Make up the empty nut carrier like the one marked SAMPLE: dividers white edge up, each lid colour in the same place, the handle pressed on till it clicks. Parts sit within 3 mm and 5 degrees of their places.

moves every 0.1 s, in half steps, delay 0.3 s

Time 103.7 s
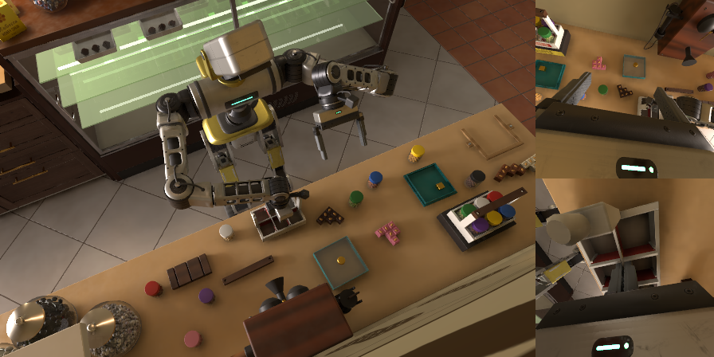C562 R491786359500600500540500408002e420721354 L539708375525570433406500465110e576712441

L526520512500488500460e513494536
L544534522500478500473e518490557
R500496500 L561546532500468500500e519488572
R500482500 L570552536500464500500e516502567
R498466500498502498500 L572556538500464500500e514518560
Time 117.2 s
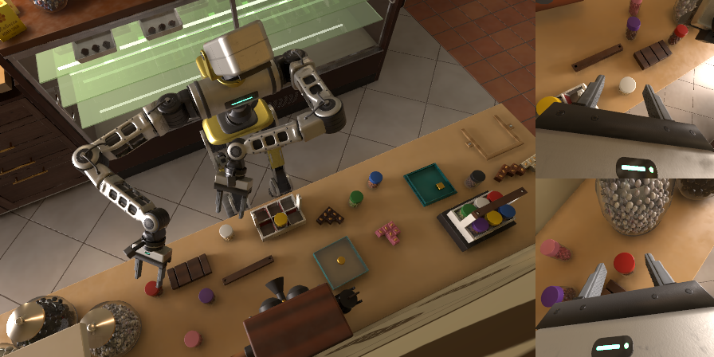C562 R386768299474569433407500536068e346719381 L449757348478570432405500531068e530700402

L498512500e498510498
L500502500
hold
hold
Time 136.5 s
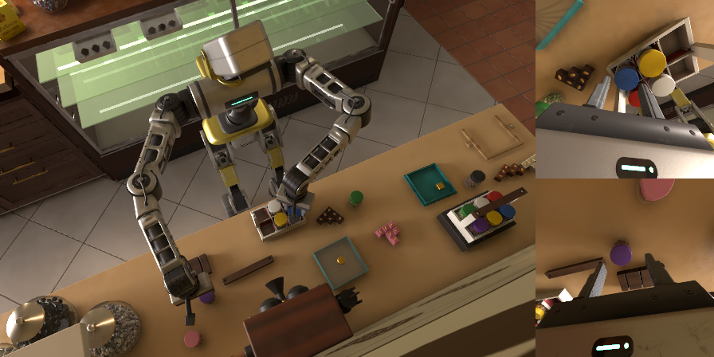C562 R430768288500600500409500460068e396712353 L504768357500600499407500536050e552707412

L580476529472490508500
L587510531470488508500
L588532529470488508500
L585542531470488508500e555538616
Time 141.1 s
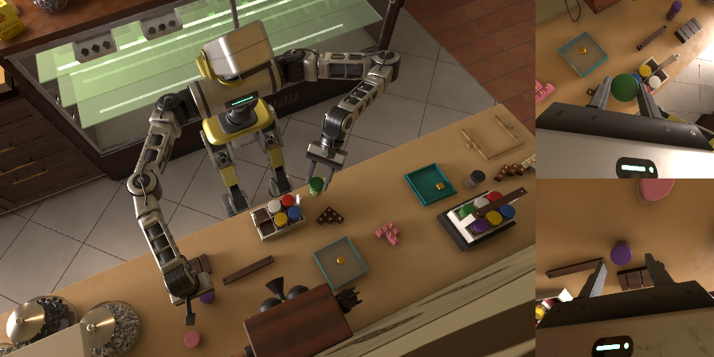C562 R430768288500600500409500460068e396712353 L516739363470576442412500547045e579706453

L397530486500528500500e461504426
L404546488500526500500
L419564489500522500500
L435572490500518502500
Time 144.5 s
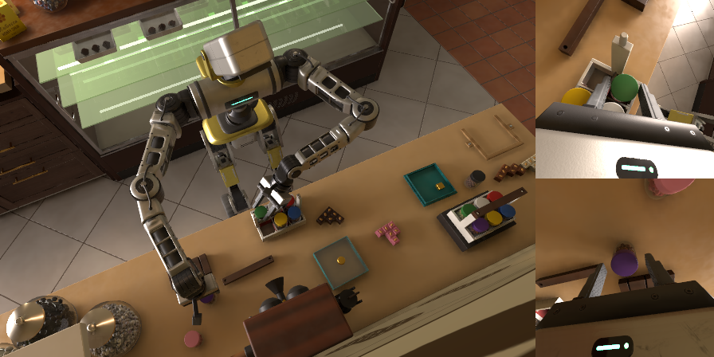C562 R431779289500600500408500460067e396717353 L473776358448575460438500579050e561722419

L512428511
L510446508e508466512
R500500500500500500490 L507466506
L503486503
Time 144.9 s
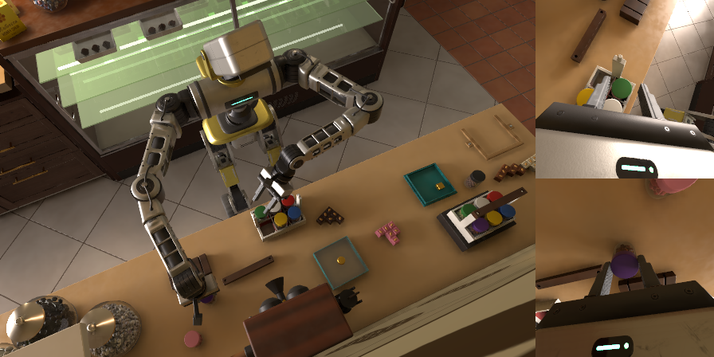C562 R431780289500600500409500460044e397717353 L475759359449575459438500579050e563714421

hold
hold
hold
hold
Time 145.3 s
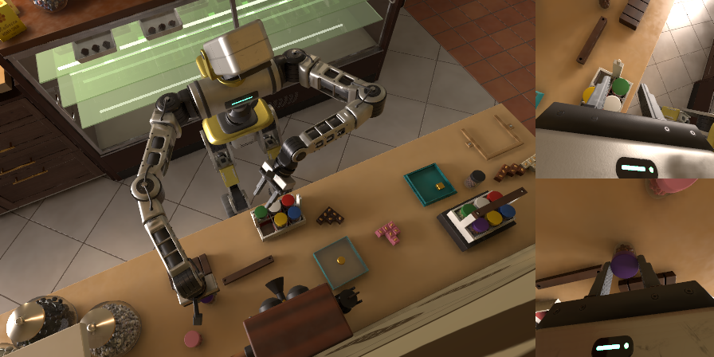C562 R431780290500600500409500460044e397717353 L476755360448575459438500579050e564711423

R500486500 L512498503500496500500
R500470500 L526496504500490500500
R507456508500494500500 L547492508498480502500
R515452517500488500500 L567490512498472502500
R531446537500482500500 L579490515498468502500
R545446557500478500500e478462506 L583490514498466502500
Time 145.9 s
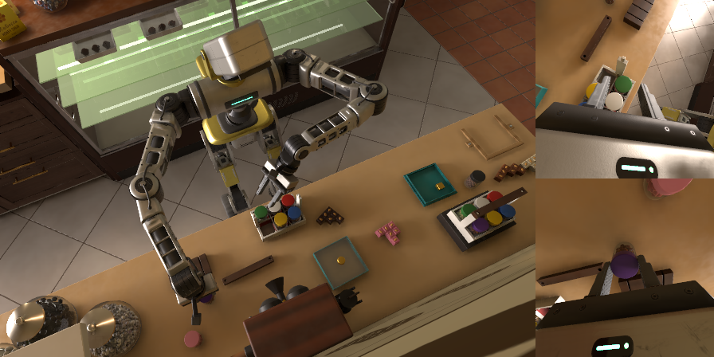C562 R431775290500600500409500459044e396716353 L480754361451575456434500575050e565710424

R553448567502476500500 L583488516498466502500
R557450570502474500500 L583488516498466502500e528494568
R559452570500474500500 L585488514498466502500
R559452570500474498500 L584488516498466500500
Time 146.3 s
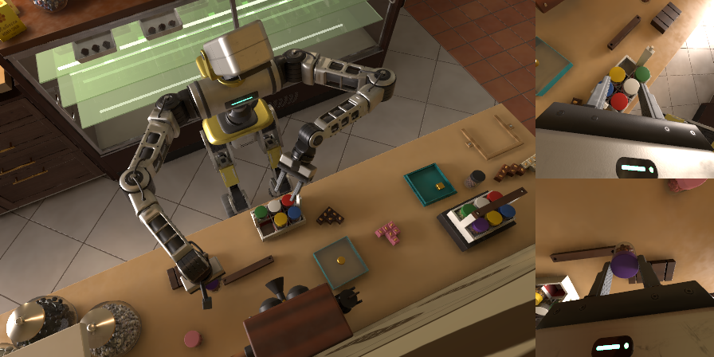C562 R439764299500600499416499446044e392709354 L497752364462574444418500557050e574710437

R559452570502474498500 L581488515498468500500
R559452570502474500500 L573490514498472502500
R559452570500474500500 L555494512498478502500
R559452570500474500500 L533496507500486500500
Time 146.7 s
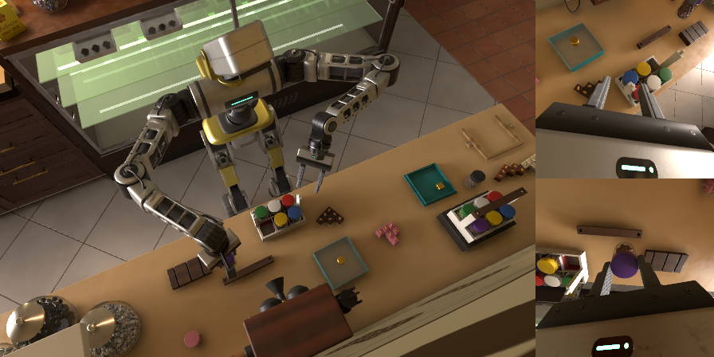C562 R452753314500600500428500430044e392703355 L516749367477572435406501534050e579710452

R557452570500474500500 L516498503500494500500
R557454570502474500500
R557464568502474500500 L500500500
R554482563500476500500
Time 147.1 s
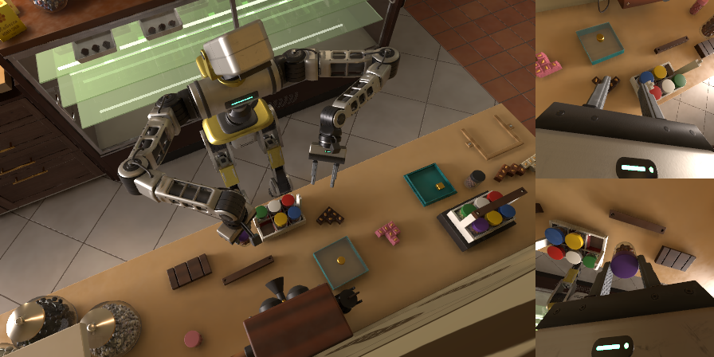C562 R466741332500600500446500416044e399696356 L526748369486571431402500520050e581711462

R539524547500482500500e524500501
R523564527500490498500
R510586510
R502588502
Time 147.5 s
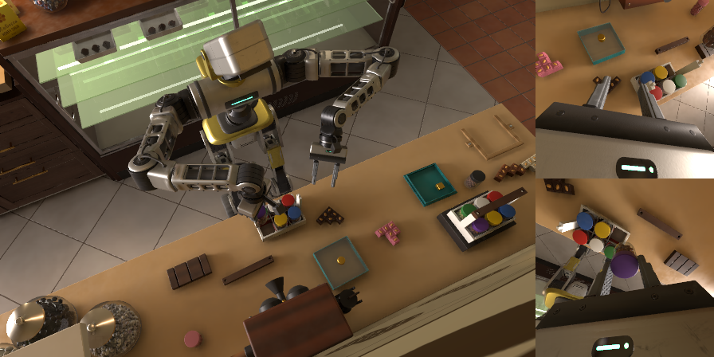C562 R478739345499600500461499408044e407693356 L526748369486571431402500520050e581711462

R500568500500500500500
R500542500
R500518500
hold
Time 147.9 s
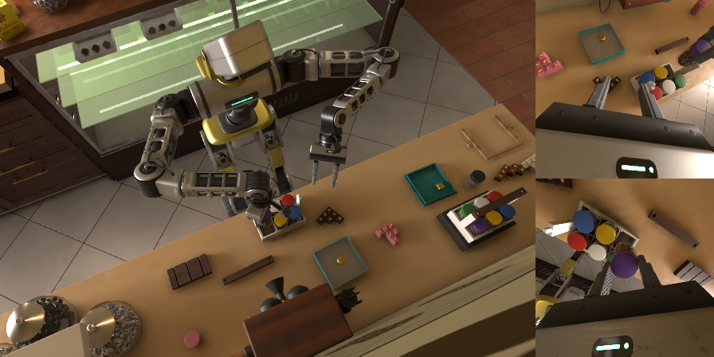C562 R479756347500600500463500407044e407701354 L526748369486571431402500520050e581711462

hold
hold
R500512502
R502524502500498500500
R502538502
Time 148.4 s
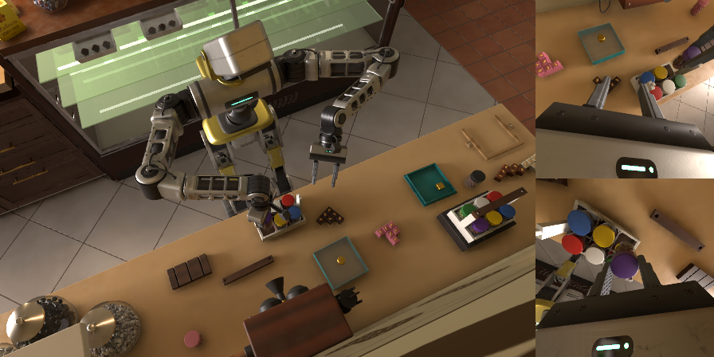C562 R479759347500600500463500407044e407702354 L526748369486571431402500520050e581711462

R502544502
R500544500
R500542500
R500540500
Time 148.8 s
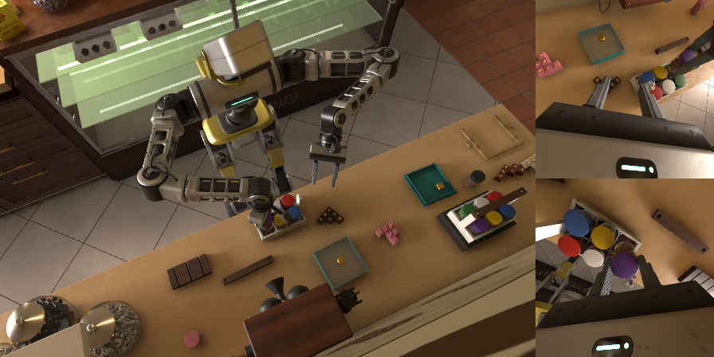C562 R479764347500600500463500407044e407705353 L526748369486571431402500520050e581711462

R500540500
R500532500
R500522500
hold
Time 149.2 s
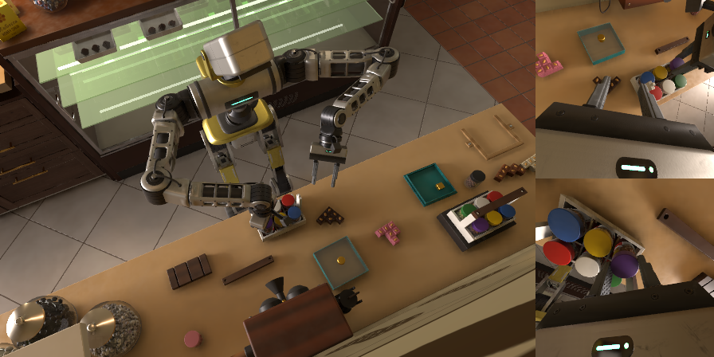C562 R479773347500600500463500407044e407709353 L526748369486571431402500520050e581711462

hold
hold
R500502500500500500510
R500502500500500500506
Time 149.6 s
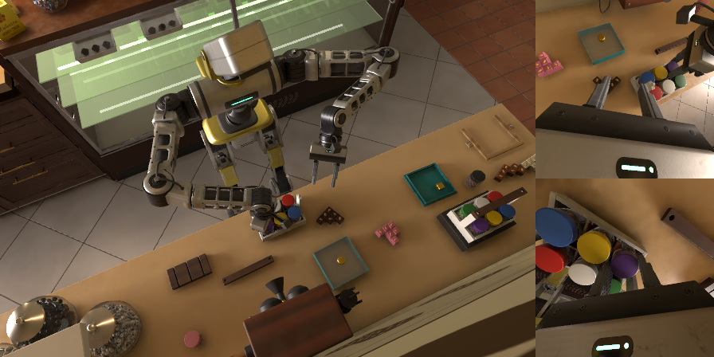C562 R479778347500600500463500407044e408712352 L526748369486571431402500520050e581711462

hold
hold
R500492500
R500478500
R500462500
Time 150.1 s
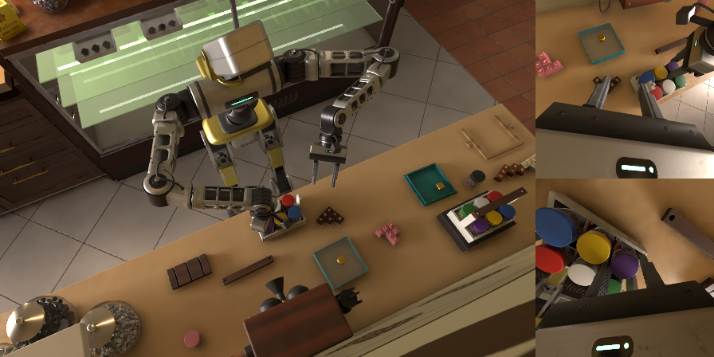C562 R479778347500600500463500407050e408712352 L526748369486571431402500520050e581711462

R500450500500498498500e493472503
R499454487502492492496e483476502
R497472469501486488500
R493492447501482484500
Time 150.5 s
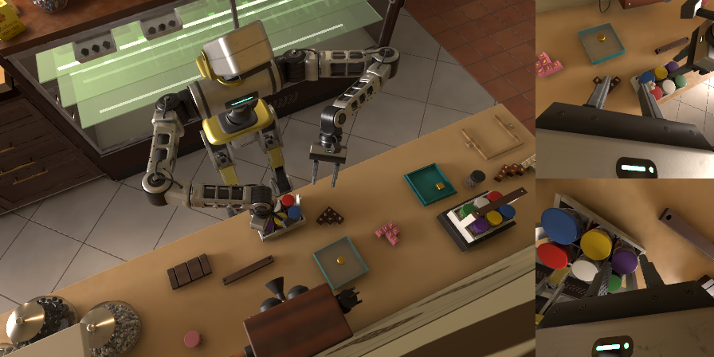C562 R479774347500600500463500407050e407710353 L526748369486571431402500520050e581711462

R493504429502478480500
R489510418501476478500
R487512417499476475500
R483514427499474475500
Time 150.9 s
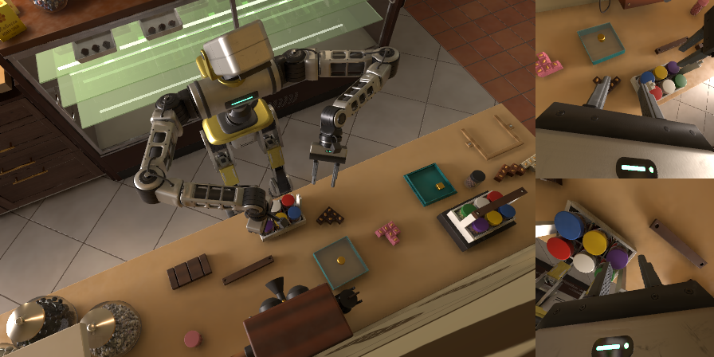C562 R478767340509600501473503404046e402708353 L526748369486571431402500520050e581711462

R479514438501474476500
R474514449501474476500
R472514459499474477500
R468512467499474477500
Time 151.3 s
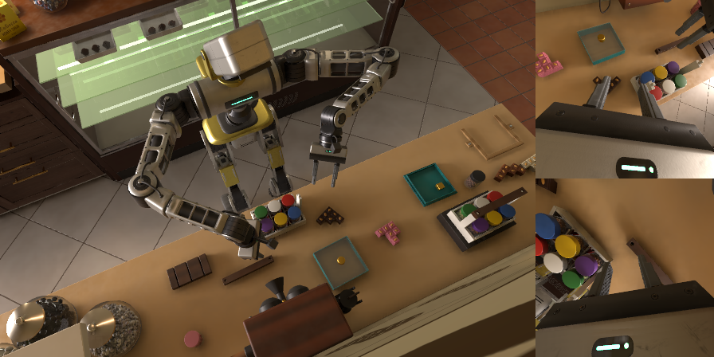C562 R475770323526596505492507401046e396714353 L526748369486571431402500520050e581711462

R467512472501474476500
R464512478501474476500
R461512481501474476500
R462510486501474478500
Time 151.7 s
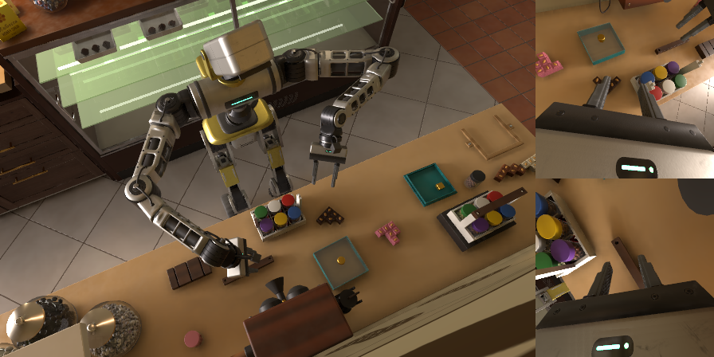C562 R469773314541590512513507401046e391721354 L526748369486571431402500520050e581711462

R463510490500476480500
R469508493500480482500
R476506497501486488500
R486504499499492494500
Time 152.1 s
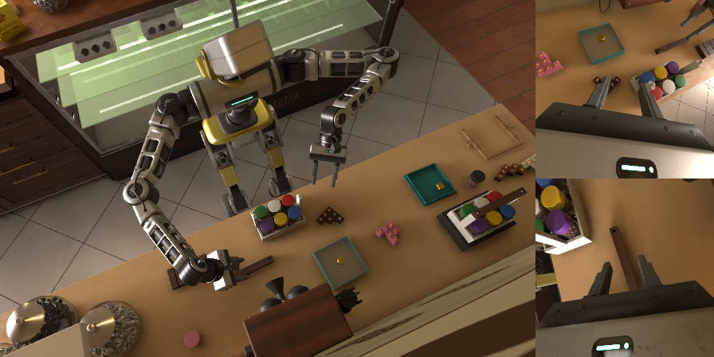C562 R460775309555580523535503406046e387728355 L526748369486571431402500520050e581711462

R496502499
hold
hold
hold
